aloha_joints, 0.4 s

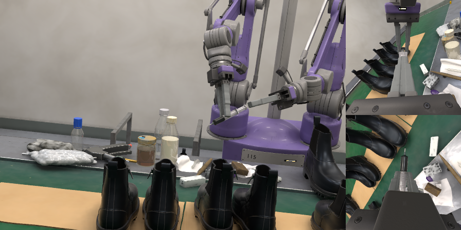R joints 12 -11 99 21 56 41, 426 -202 974, 46 18 -87, -75 -45 -49, 15. L joints -22 -9 130 82 30 65, 360 -121 999, 59 -79 -17, -77 -48 -42, 0. Torso joints 241. Camera 1935 -226 1310, -97 -8 -23, -10 99 8
[-0.392, -0.158, 2.268, 1.424, 0.524, 1.127, 0.00, 0.202, -0.198, 1.719, 0.368, 0.985, 0.719, 0.19, 0.241]

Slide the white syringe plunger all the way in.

[-0.418, -0.105, 2.301, 1.435, 0.490, 1.119, 0.01, 0.201, -0.198, 1.719, 0.367, 0.985, 0.719, 0.00, 0.241]
